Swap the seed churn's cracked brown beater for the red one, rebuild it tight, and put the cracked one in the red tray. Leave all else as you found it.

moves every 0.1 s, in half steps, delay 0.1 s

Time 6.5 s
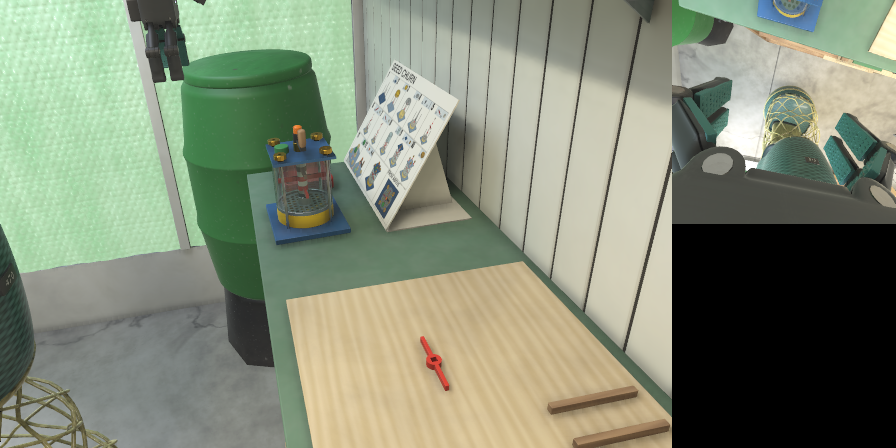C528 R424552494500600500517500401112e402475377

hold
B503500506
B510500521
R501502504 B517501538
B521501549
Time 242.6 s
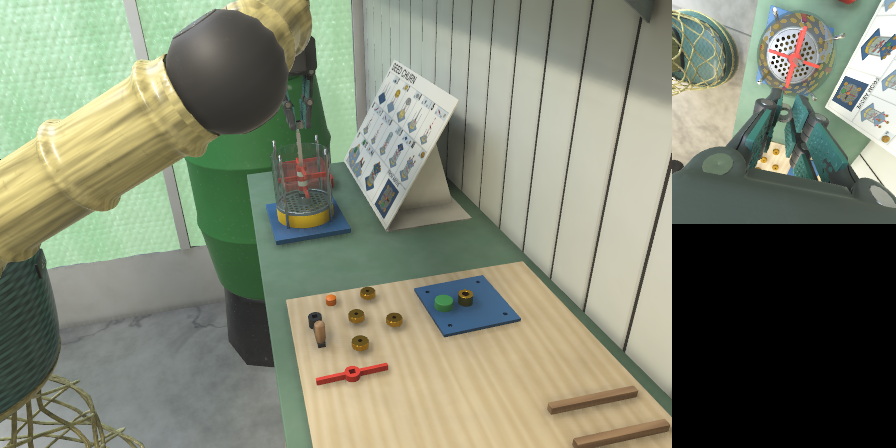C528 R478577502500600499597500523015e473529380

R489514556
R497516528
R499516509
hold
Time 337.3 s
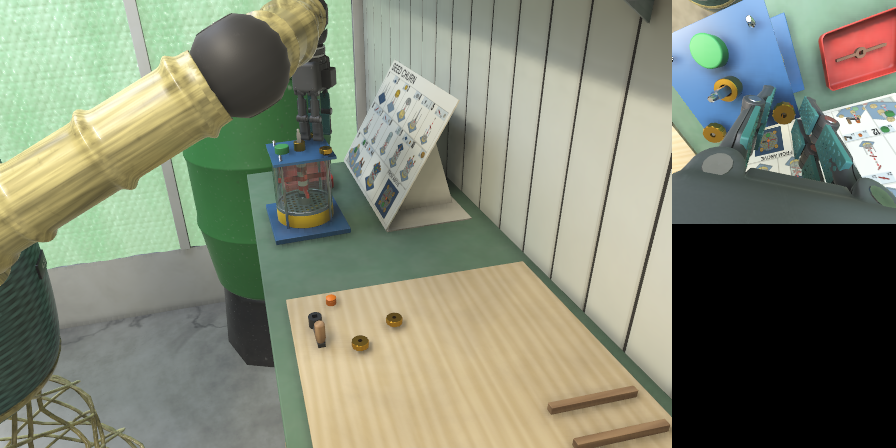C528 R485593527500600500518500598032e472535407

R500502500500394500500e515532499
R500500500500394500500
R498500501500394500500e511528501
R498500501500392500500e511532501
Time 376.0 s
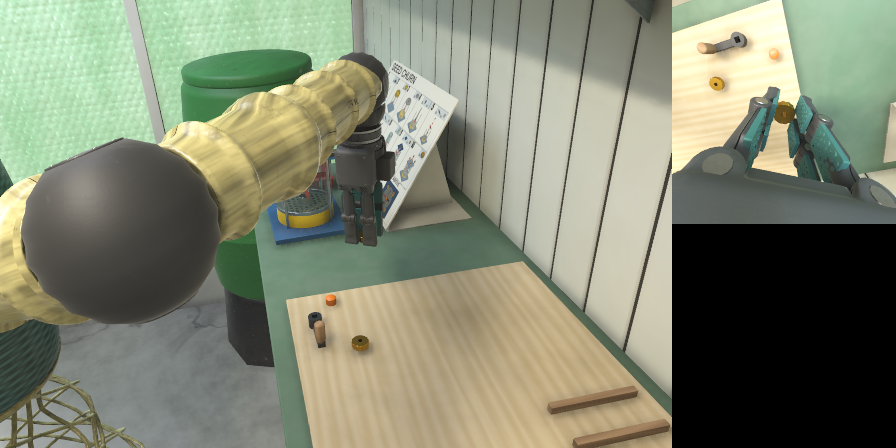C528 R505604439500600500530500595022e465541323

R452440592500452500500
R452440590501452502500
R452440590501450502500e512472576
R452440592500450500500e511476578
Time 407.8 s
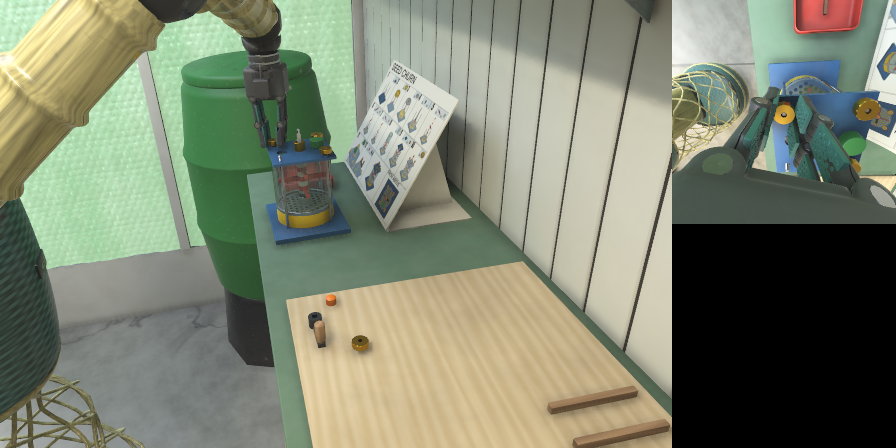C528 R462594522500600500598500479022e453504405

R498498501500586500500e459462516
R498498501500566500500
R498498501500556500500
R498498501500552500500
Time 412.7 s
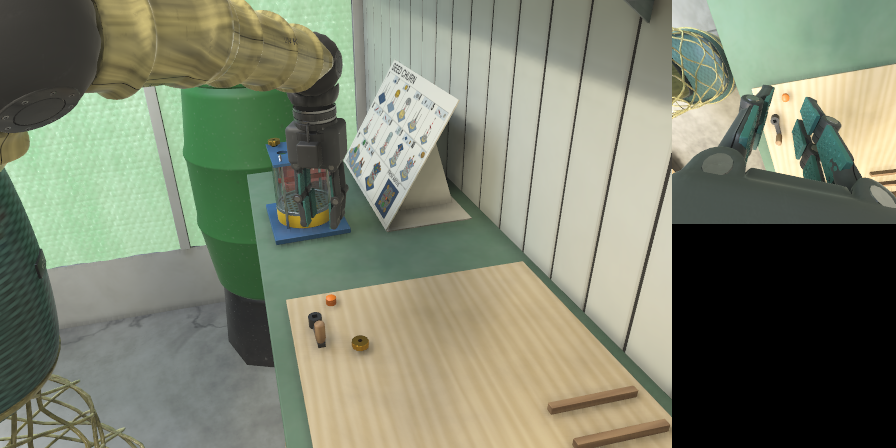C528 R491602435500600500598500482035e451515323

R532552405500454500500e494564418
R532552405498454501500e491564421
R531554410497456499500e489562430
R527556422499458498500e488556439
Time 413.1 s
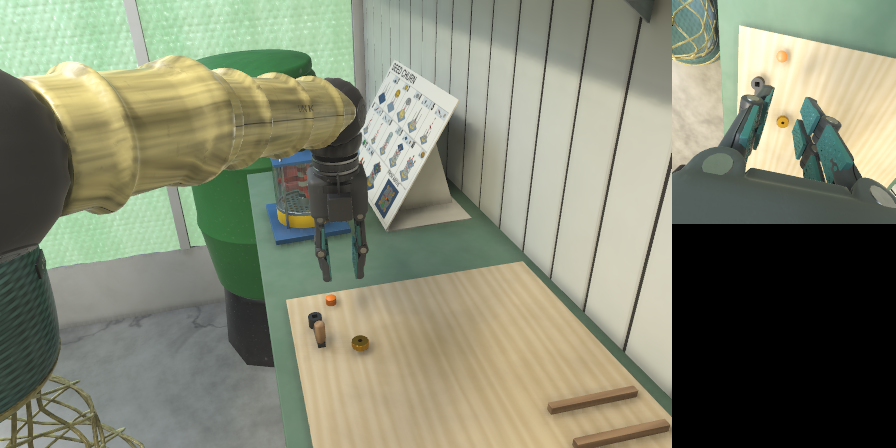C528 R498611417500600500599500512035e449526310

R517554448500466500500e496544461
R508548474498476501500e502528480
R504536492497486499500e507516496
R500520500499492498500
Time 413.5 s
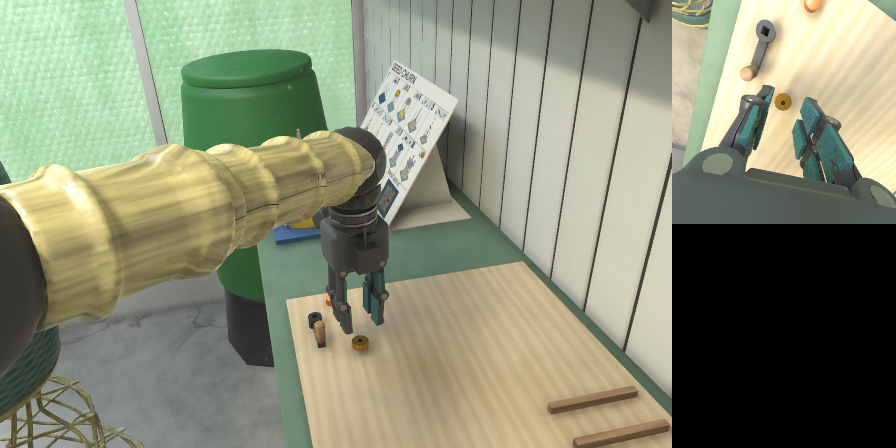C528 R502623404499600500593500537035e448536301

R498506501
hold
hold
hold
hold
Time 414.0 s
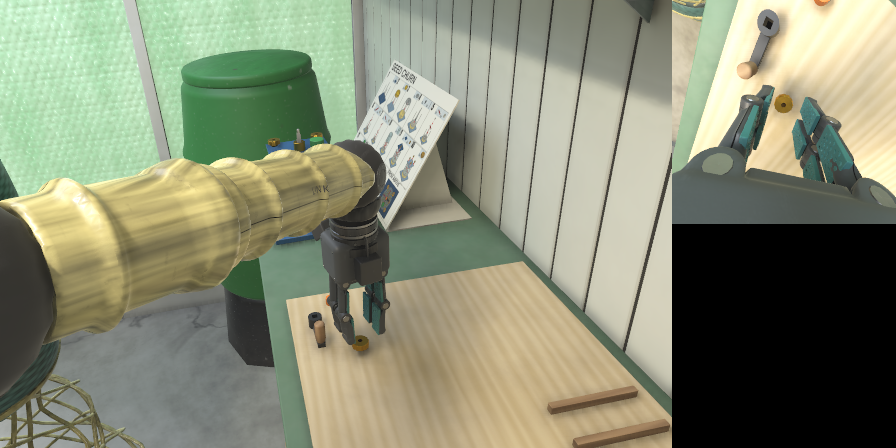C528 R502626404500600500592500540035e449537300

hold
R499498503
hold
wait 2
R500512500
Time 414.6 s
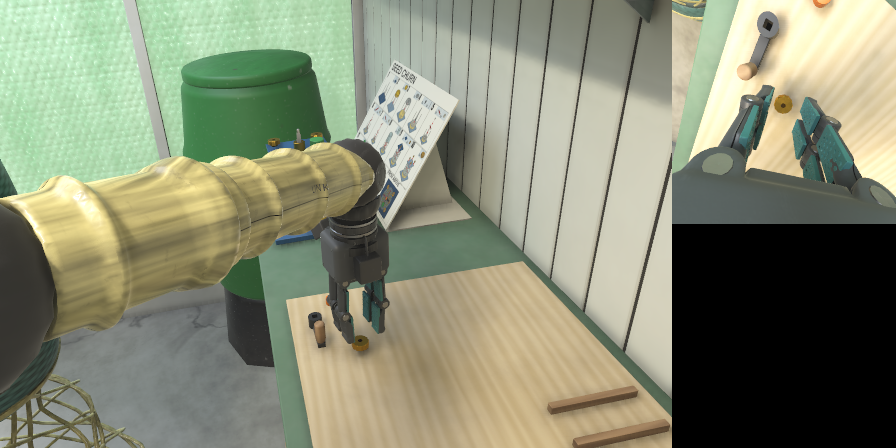C528 R502626404500600500592500540035e449537300

R499524498
R499530498
R500528500
R501520502
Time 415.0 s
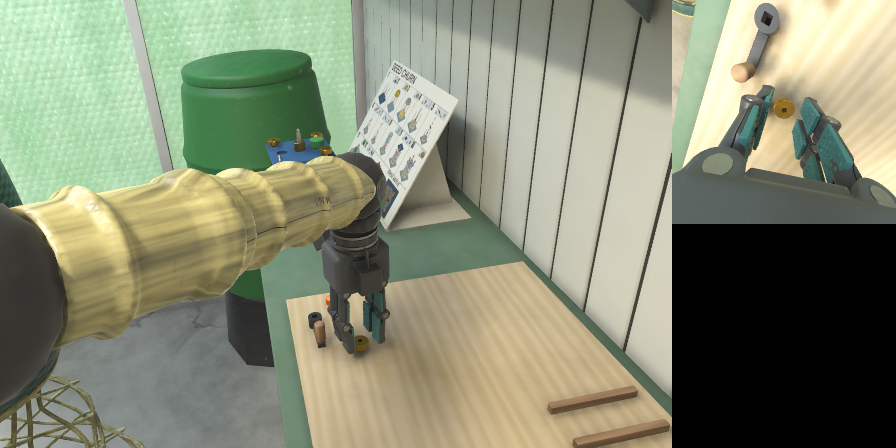C528 R502631404500600500592500540035e450538301

R498512501
R498506501
hold
hold
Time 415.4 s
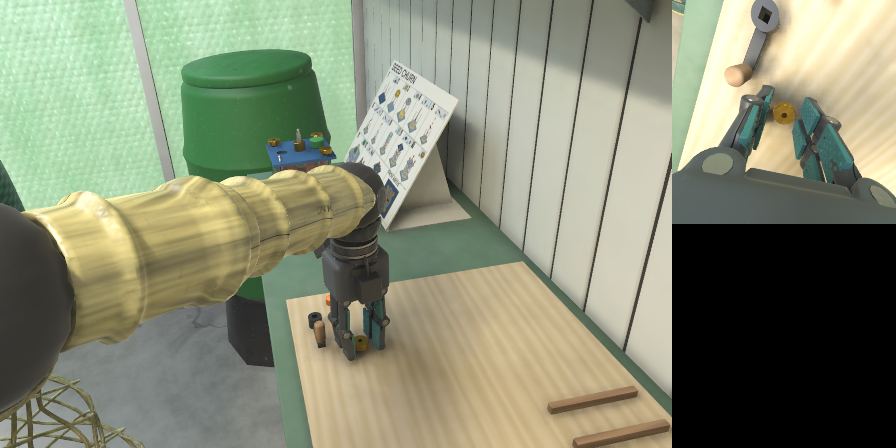C528 R502633404500600500592500540035e450539301

R500498500500500500482
hold
hold
hold
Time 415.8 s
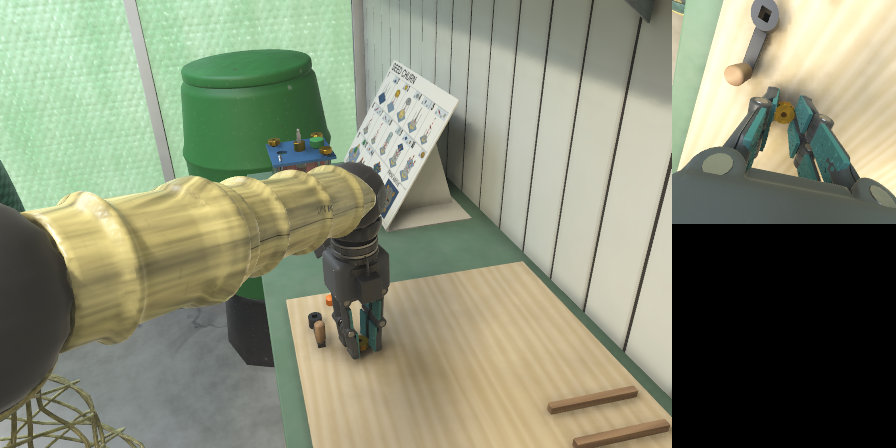C528 R502633404500600500592500540022e450539301

hold
R499500503500500500491
hold
hold
hold
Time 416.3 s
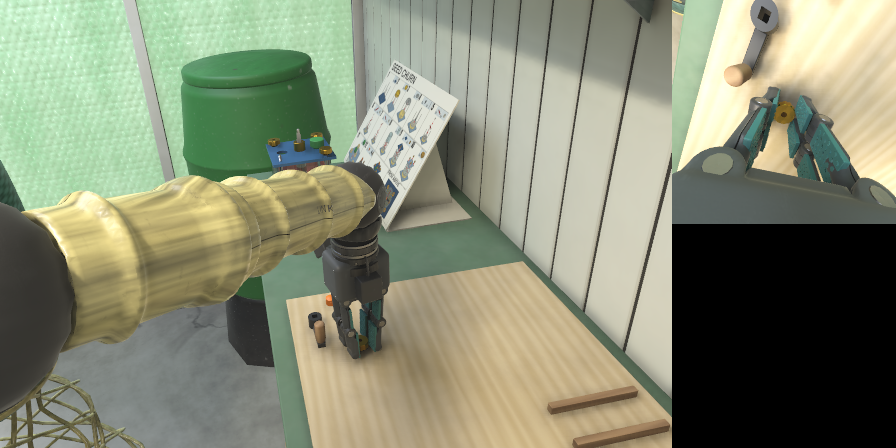C528 R502633404500600500592500540022e450539301

R500482500500490500500
R499460503500478500500e492496494
R496432512500464500500e491488499
R490414527500452500500e494478508
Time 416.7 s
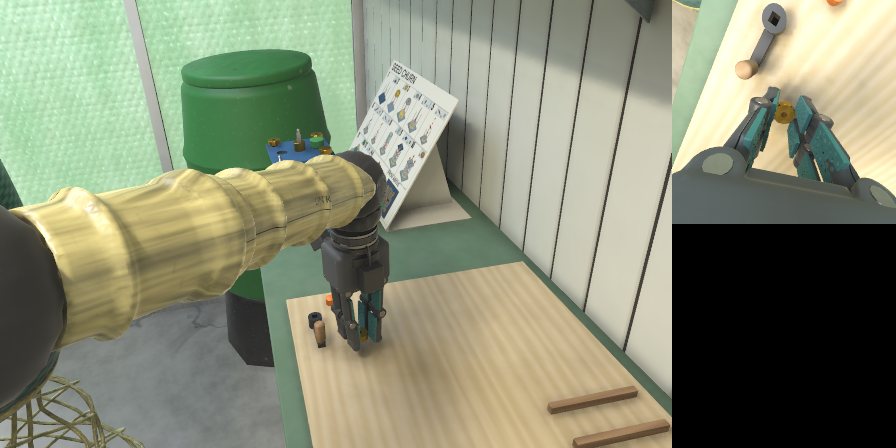C528 R501628404500600500587500550022e449538301

R478418554498446501500e506466532
R469434580498442501500e519462553
R466442594500440500500e525462563
R464444596500440500500e526466565
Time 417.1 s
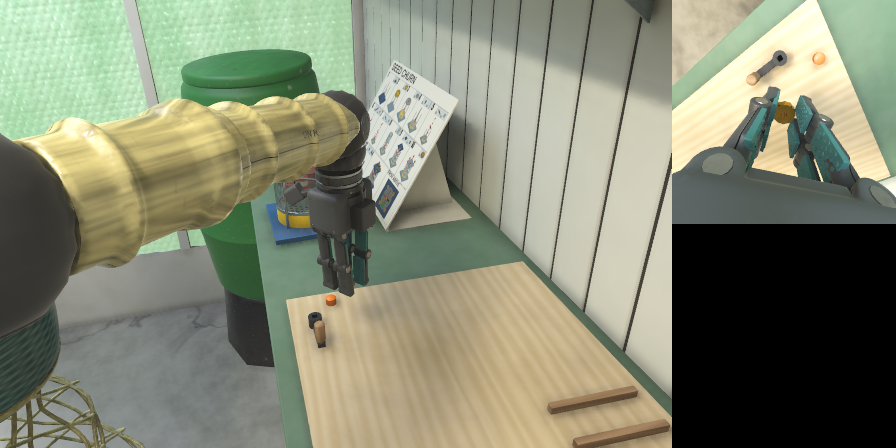C528 R497611417500600500559500581022e451532307

R464446596500440500500e525470570
R464448596500440500500e523472570
R464448596503442501500e521472571
R464446596503442501500e522474573
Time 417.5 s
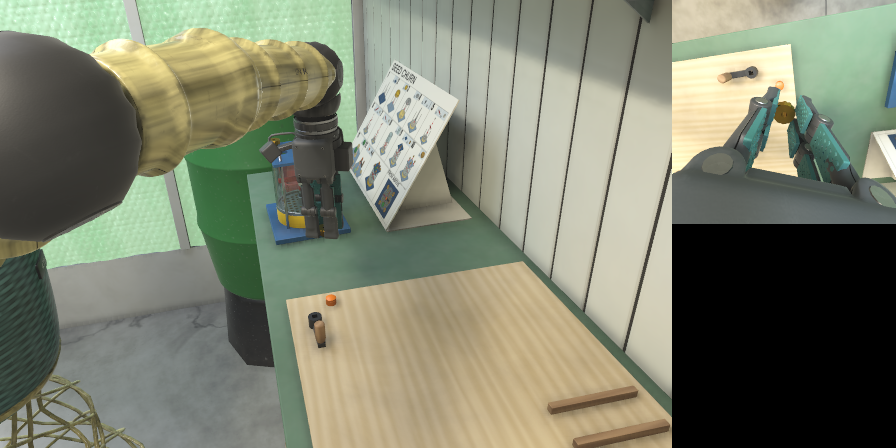C528 R489600438500600499518501598022e456525322

R464446596502440499500e521478577
R464448596500440500500e519482578
R464448596500440500500e516482581
R464448596500440500500e515484584
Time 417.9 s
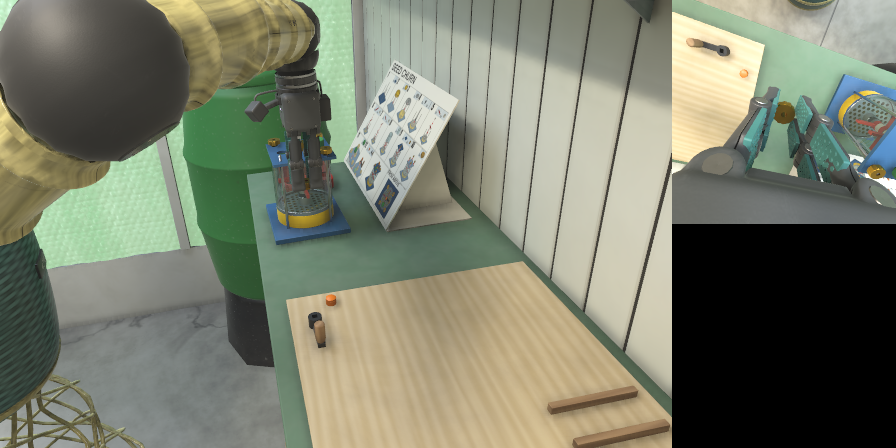C528 R481587461500600499468501595022e461518343

R463456599502440499500e516488587
R462466603502442499500e517494591
R461478606500442500500e517500596
R461492604501442502500e516508598
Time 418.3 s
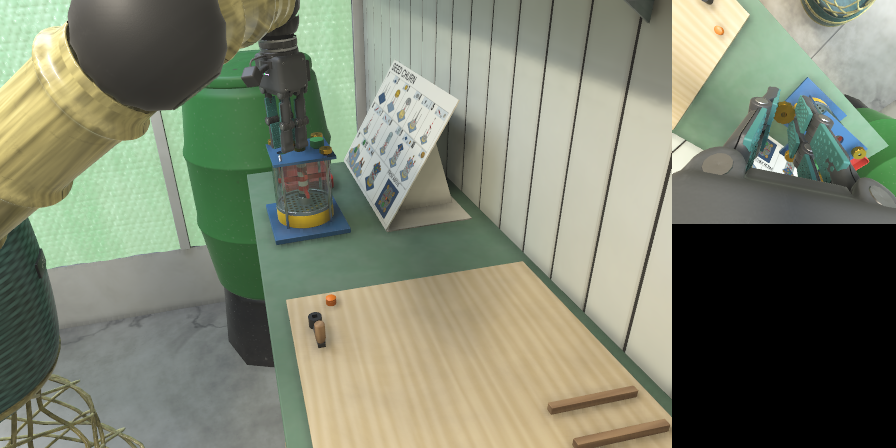C528 R474579480500600500435501576022e464516358

R466508589503448501500e515514584
R475522570502456499500e515520565
R486536540502464499500e517526539
R493546517500472500500e516530518
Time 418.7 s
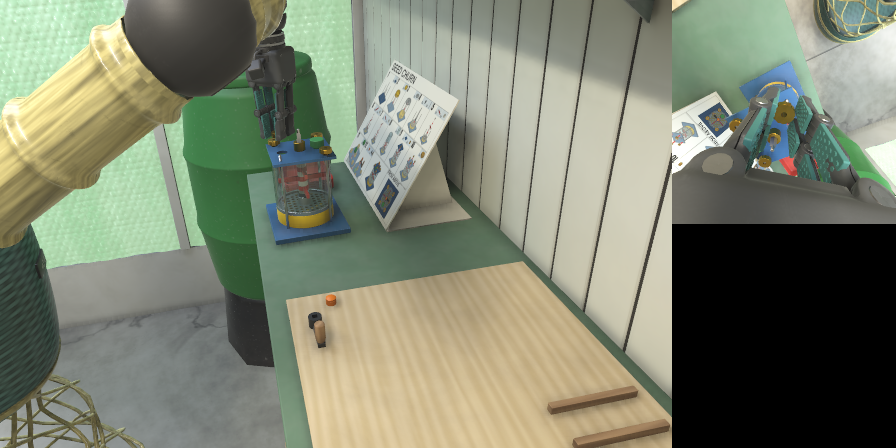C528 R468582498500600500412500547022e467519376

R499536504502482499500
R500520500502490499500
R500506500
hold
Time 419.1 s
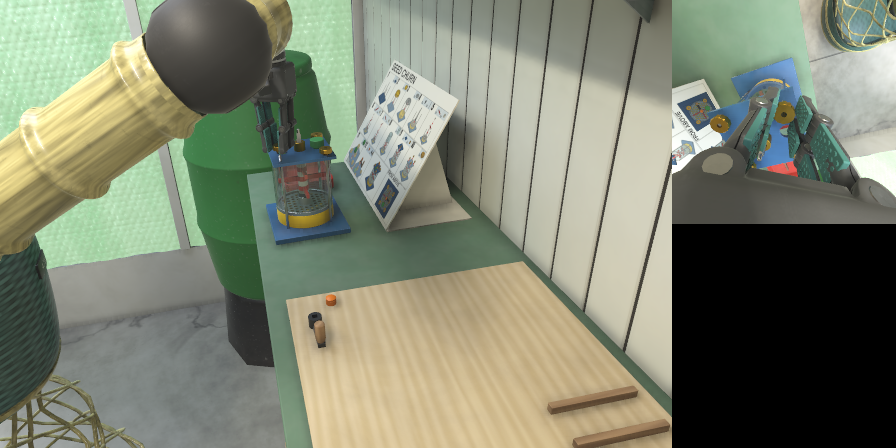C528 R467589499500600500406500535022e470524379

hold
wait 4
R499500498
hold
hold
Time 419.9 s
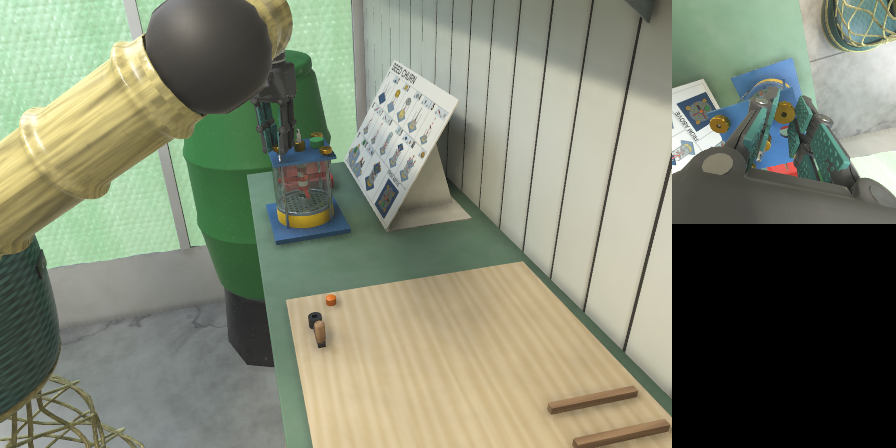C528 R467589499500600500407500536022e470524378

hold
R498500501500496500500
R499504503498494501500
R499506503498494501500
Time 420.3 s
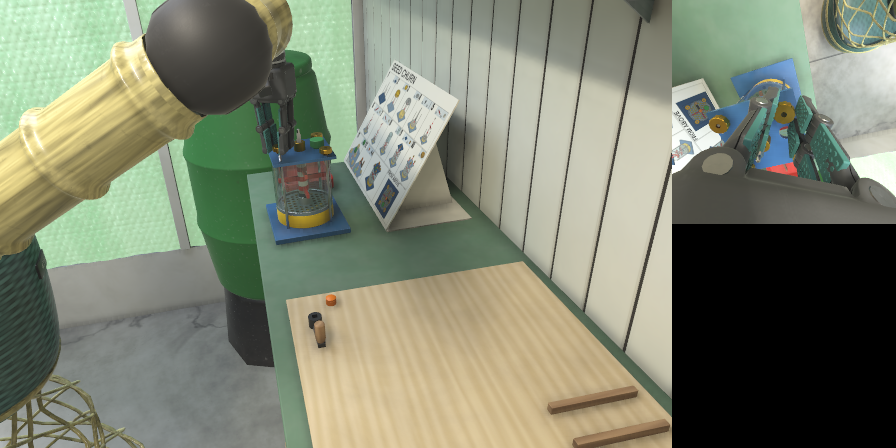C528 R467589499500600500406500534022e470524378

R499508503
R498508501
R500508500
R500510500
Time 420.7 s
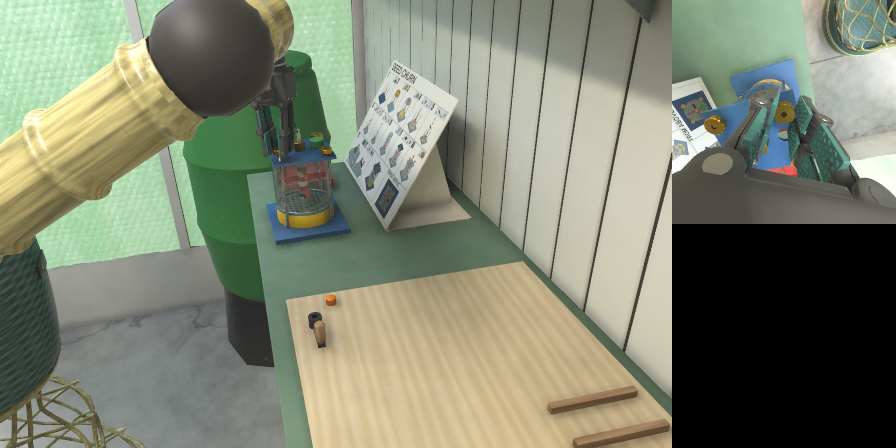C528 R467591499500600500405500532022e471525379

R500510500
R500508500
hold
R498500501
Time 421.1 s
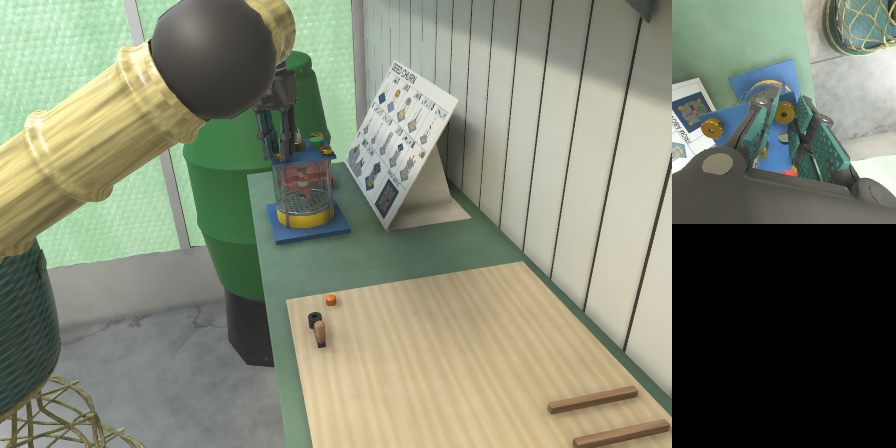C528 R467592499500600500405500532022e471525379

hold
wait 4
R499500503500544500500
R499500503500588500500e478462503
R499500503500608500500
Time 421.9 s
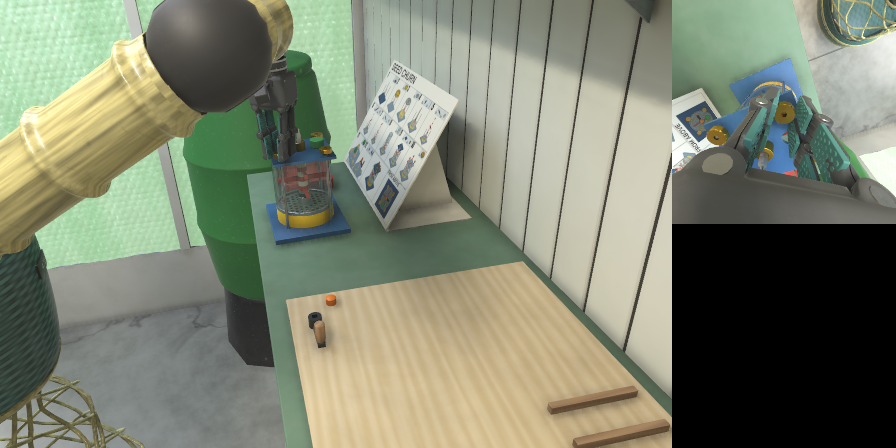C528 R467592499499600500415500552022e470523379

R499500503500610500500e470452506
R499500503500612500500
R499500503500612500500e465450509
R499500503500612500500
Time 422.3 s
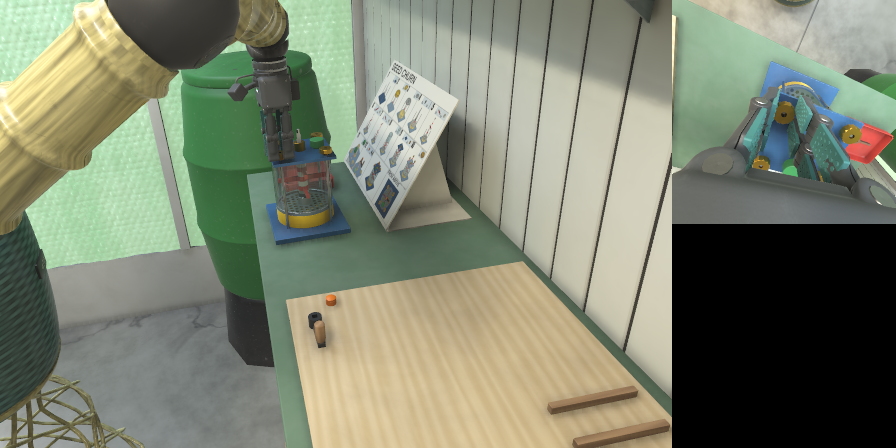C528 R467592499500600500490500600022e462510381

R499500503500612500500e459448516
R499500503500612500500
R499500503500612500500
R499500503498612501500e447446526
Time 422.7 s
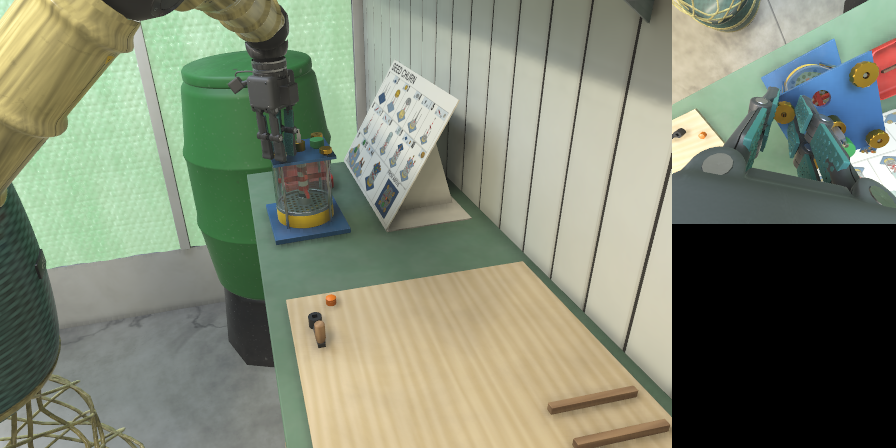C528 R467593499500600501559500581022e455502383

R497500503498612501500
R499500503500612500500
R497500503500612500500e436450536
R497500503498612501500
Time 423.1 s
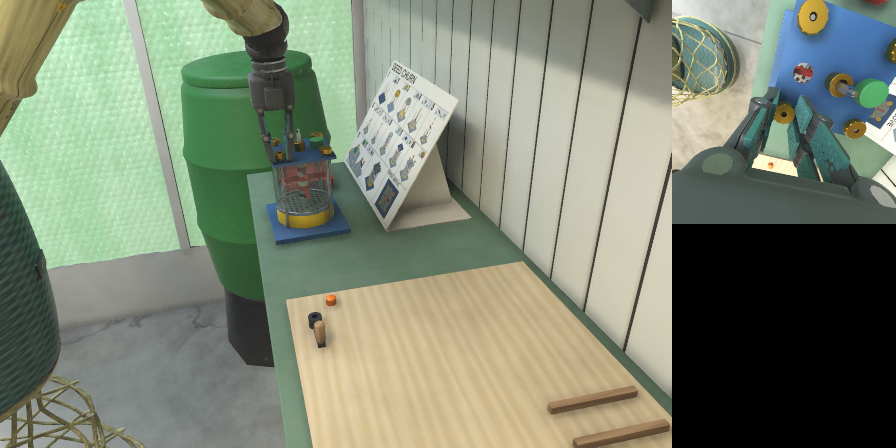C528 R468593499500600501600500499022e439487391

R497498503501612502500
R497500503500612500500e427458547
R497500503500612500500
R497500503501612502500
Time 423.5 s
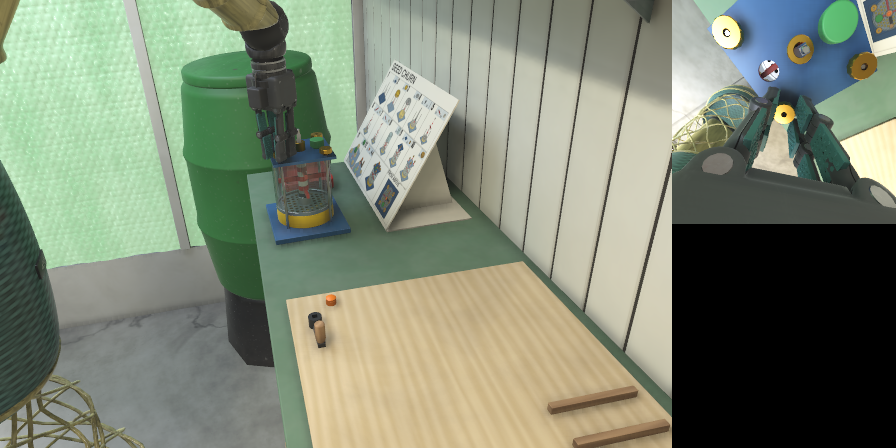C528 R468593499500600500574500433022e427480399

R497500503498612501500
R497500503498612501500
R497500503500612500500e422482564
R497500503500612500500
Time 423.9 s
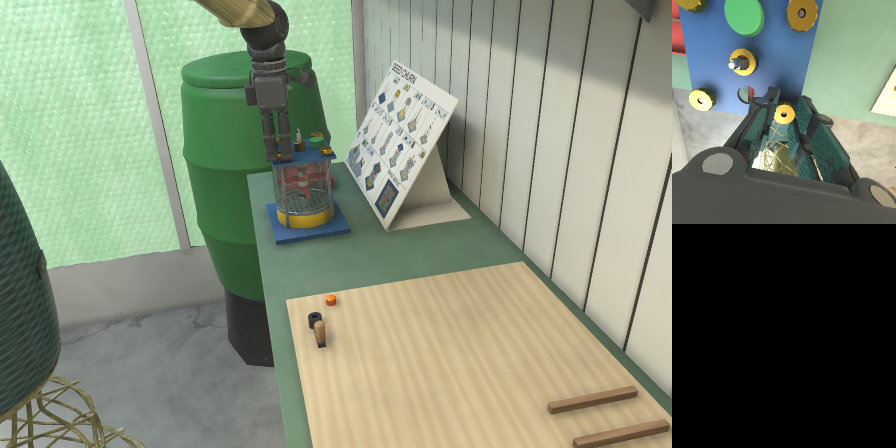C528 R468593499500600500488500401022e406473415

R497500503500610500500
R497500503498604501500
R497500503498598501500e454504545
R497500503500572500510
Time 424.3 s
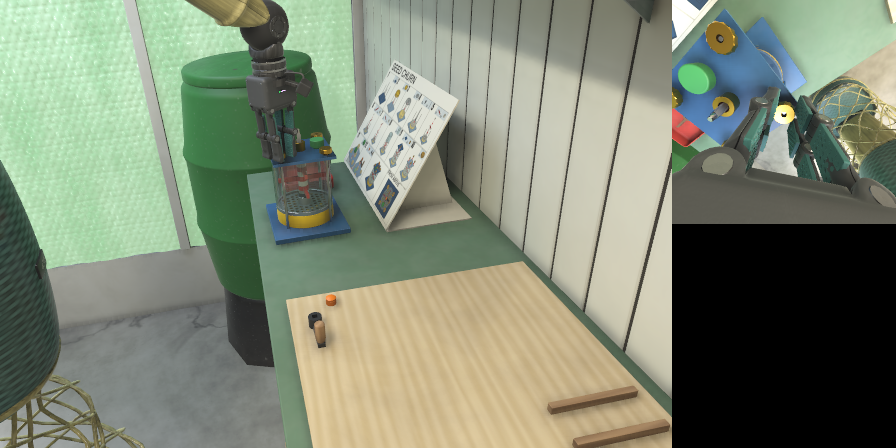C528 R468593499500600500422500438022e392473428

R499500503500534500500e492502509
hold
hold
R499500498501474502500
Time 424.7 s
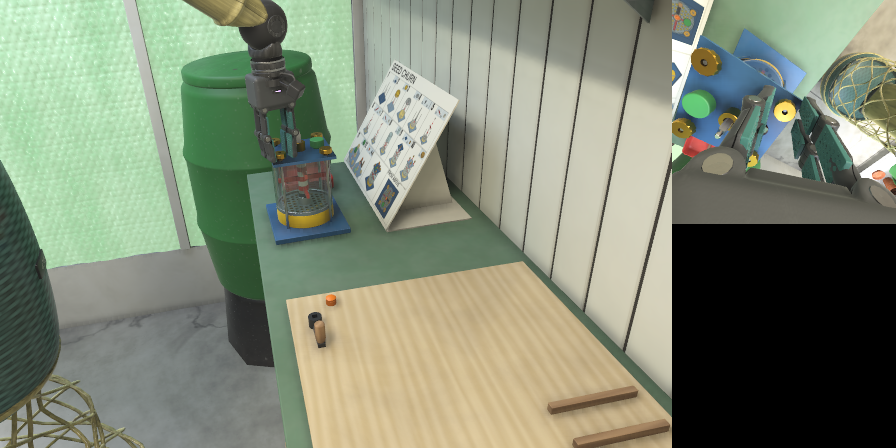C528 R467593499501600500413500451032e391473429

R497500499500430500500
R499500498500400500500
R502500499500390500500
R502498499500388500500e586510427
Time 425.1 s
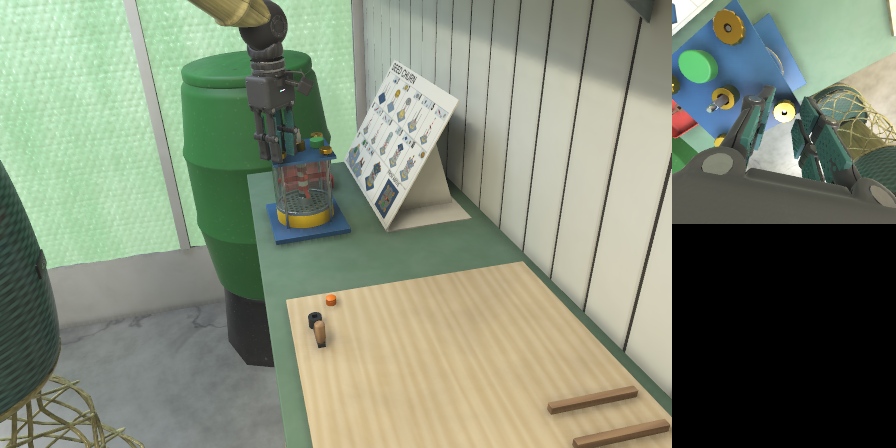C528 R467593499500600500451500413032e399472421

R500498500500388500500
R500500500500388500500
R500500500500388500500e583530439
R500500500500388500500
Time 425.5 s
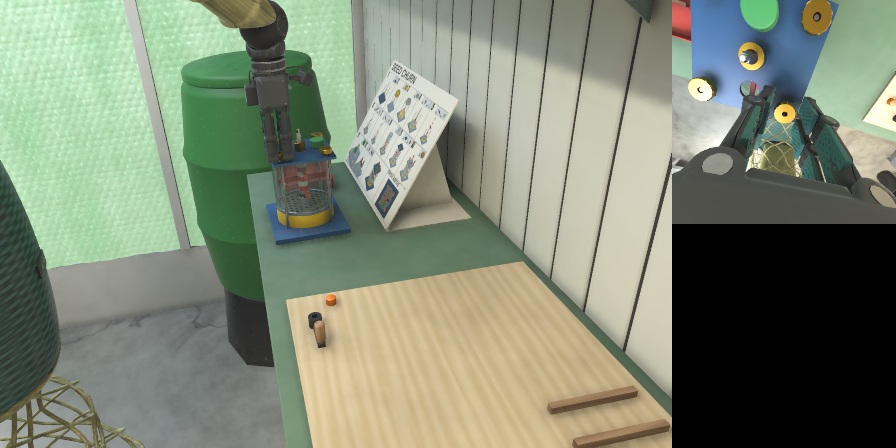C528 R467593499500600500533500405032e417476407

R500500500500390500500
R498500501500390500500e576544450
R498500501500388500500
R502502499500388500500
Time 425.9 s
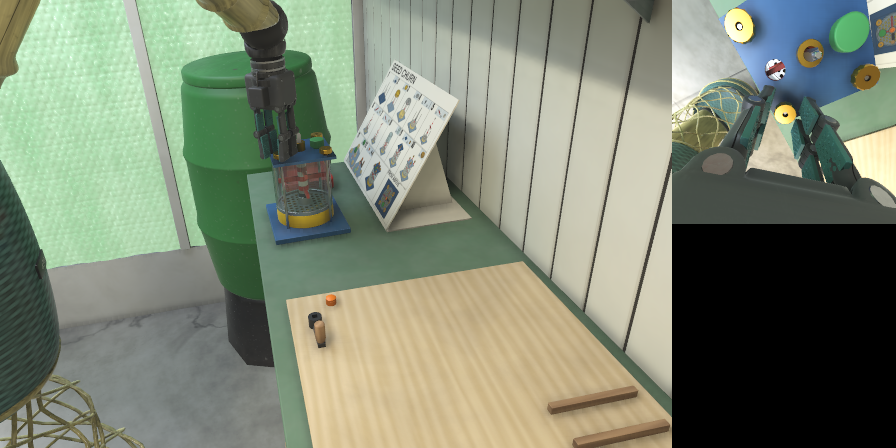C528 R467592499500600500592500461032e433484395

R502502499500388500500e568554463
R498500501500388500500
R498500501500390500500
R500500500500390500500e557556475
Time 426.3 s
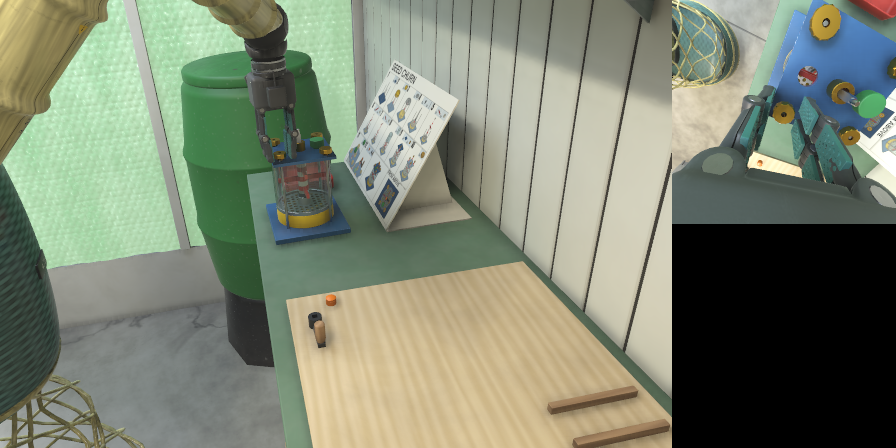C528 R467592499500600500591500542032e448495387

R500500500500388500500
R500502500500388500500
R498502501500388500500e544558486
R498500501500388500500
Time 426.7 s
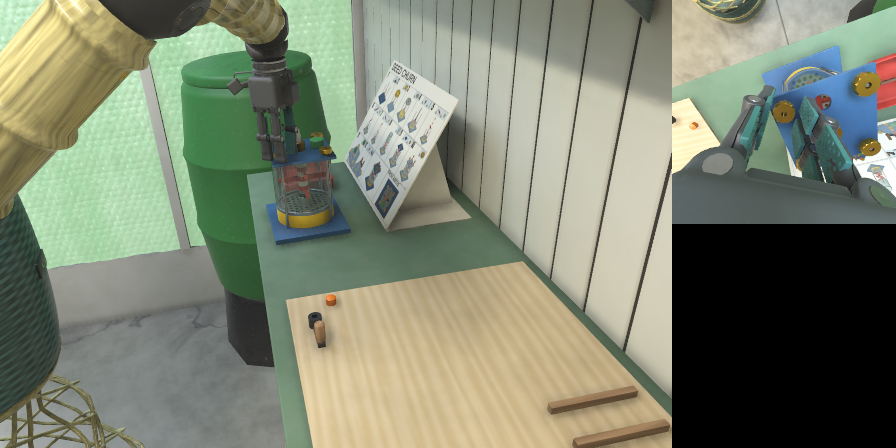C528 R467592499500600500530500596032e458506382

R502500499500388500500e539554489
R500500500500388500500
R498502501500388500500e532550496
R498502501500390500500
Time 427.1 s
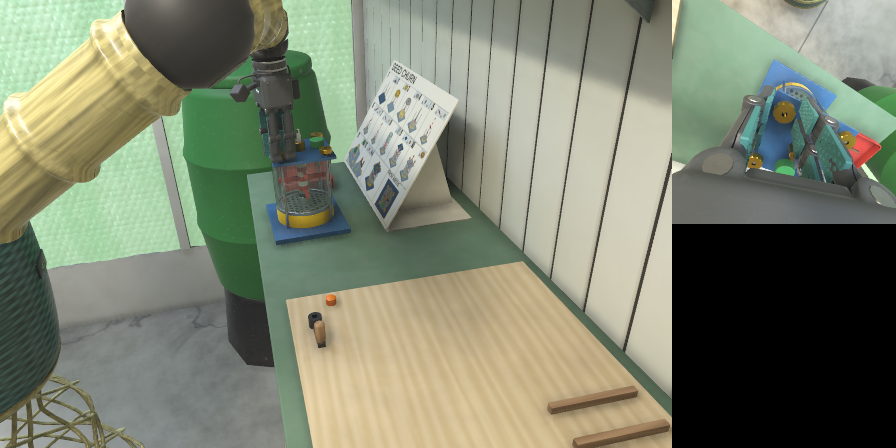C528 R467592499500600500449500586032e467518379

R500502500500392500500e527548498
R500500500499414498500
R500500500500456500500
hold
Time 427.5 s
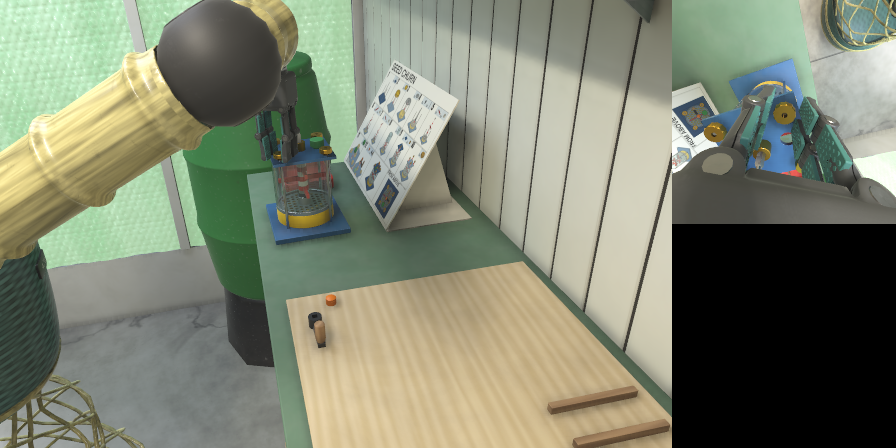C528 R468593499500600500406500534032e472527379

R498500501500498500500
R500500500500500500485
hold
hold
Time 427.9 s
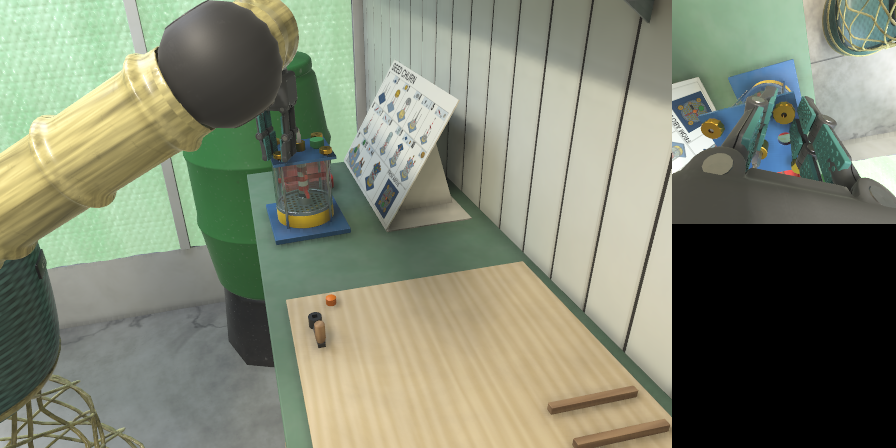C528 R467593499500600500405500532023e472527378

hold
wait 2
R500500500500544500490e492486503
R500500500500590500500
R500500500498608501500e476458504
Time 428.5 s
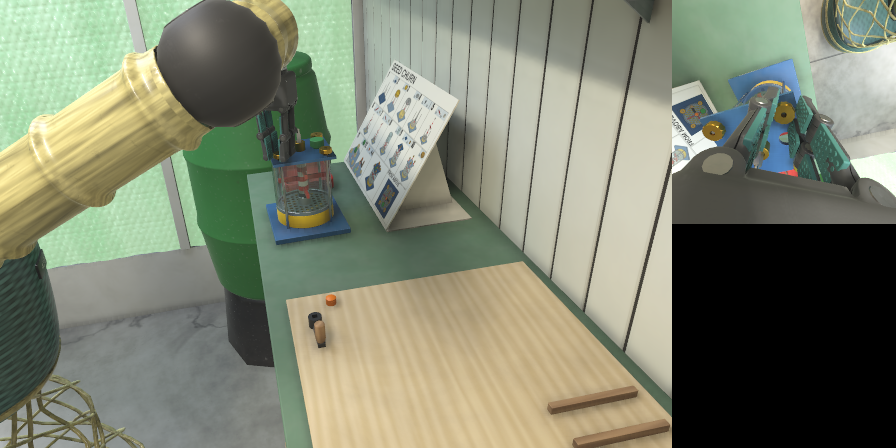C528 R467593499500600500410500543022e472526379

R500500500498612501500
R500500500500612500500e469452508
R500500500499612498500
R500500500498612501500e464448512
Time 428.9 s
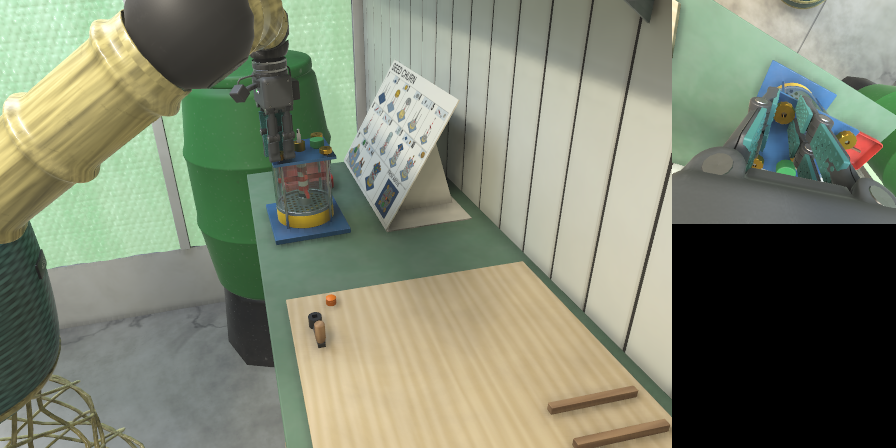C528 R467593499499600500470499595022e466517379

R500500500498612501500e463450514
R500500500498612501500
R500500500498612501500e454444519
R498500501497612499500e453446522
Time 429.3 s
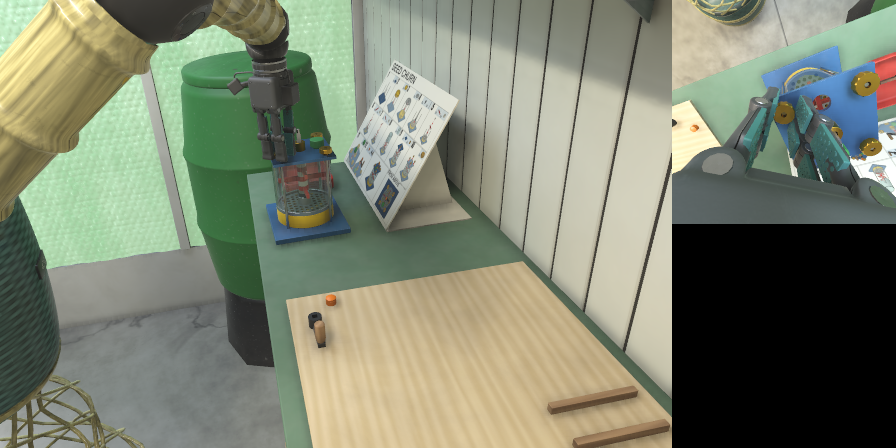C528 R467593499499600501559500581022e455502383

R498500501498612501500
R498500501498612501500
R498500501498612501500e438446535
R498500501498612501500
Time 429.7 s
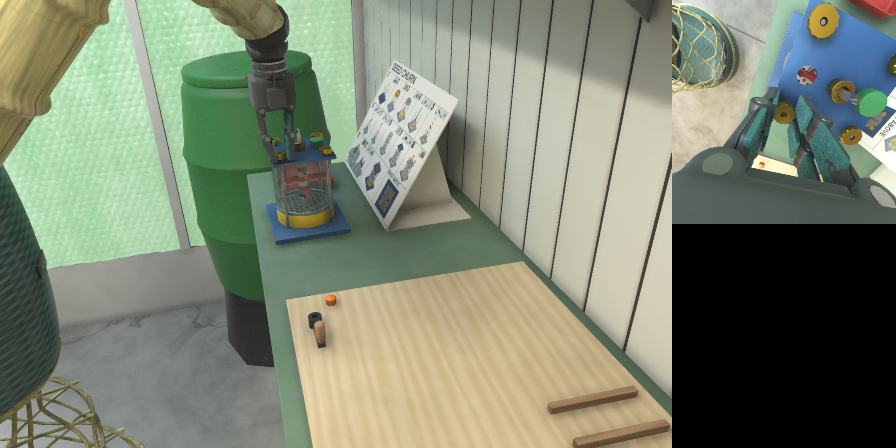C528 R468593499500600501600500510022e443491389

R498500501498612501500e433450541
R498500501498612501500
R498500501498612501500
R496500501498612501500e423460555
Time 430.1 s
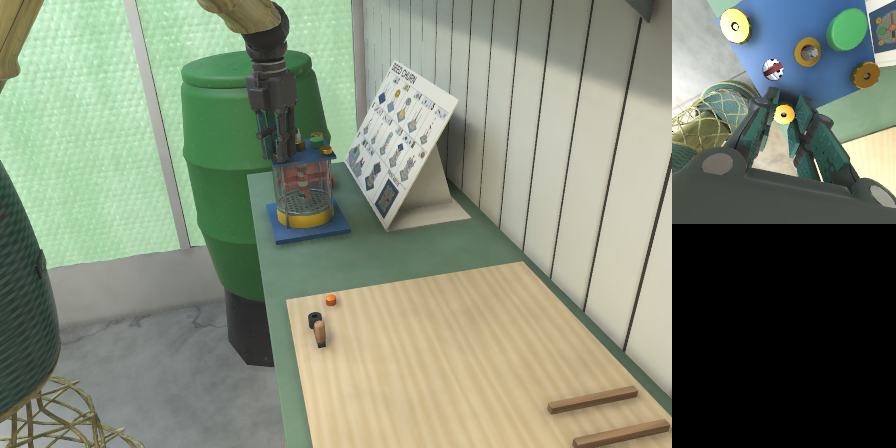C528 R468593499500600501581500441022e432483395

R497500503498612501500
R497500503498612501500
R497500503498612501500e420476562
R497500503498612501500
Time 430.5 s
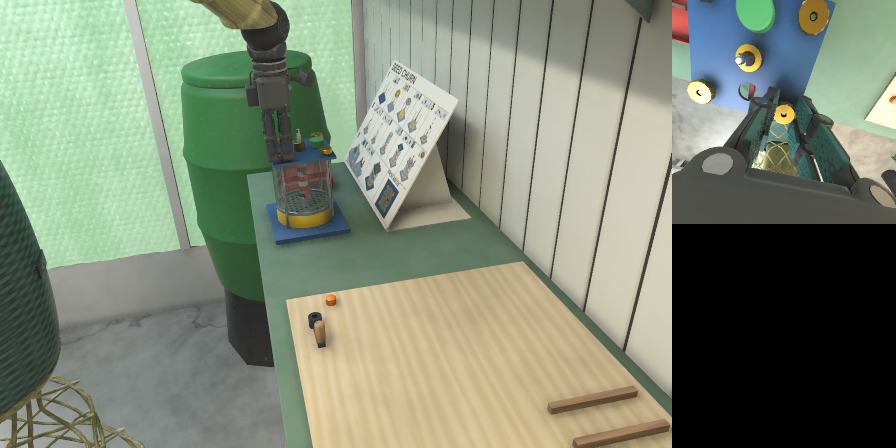C528 R468593499500600501510501400022e416475408

R497500503498612501500
R497500503498612501500
R497500503497606499510e424500569
R497500503497568499500
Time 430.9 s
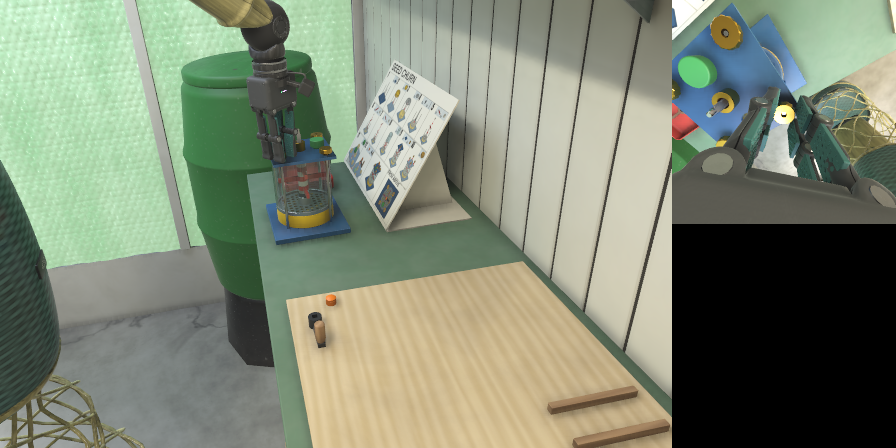C528 R468593499500600501432500427022e399472422

R497500503500526500500
R500500500500504500500
R501500497500494500500
R500500500500458500500
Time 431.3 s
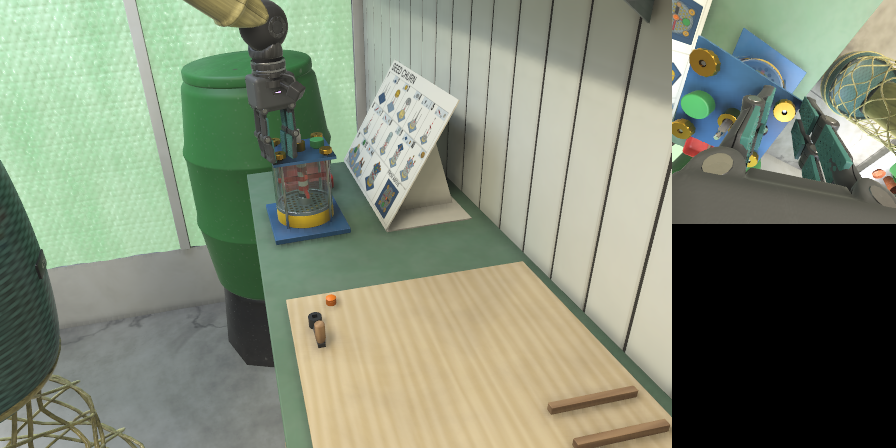C528 R467593499500600500413500451032e393473428

R498500501500414500500
R502500499500392500500
R501500497500388500500
R500498500499388498500e583514433
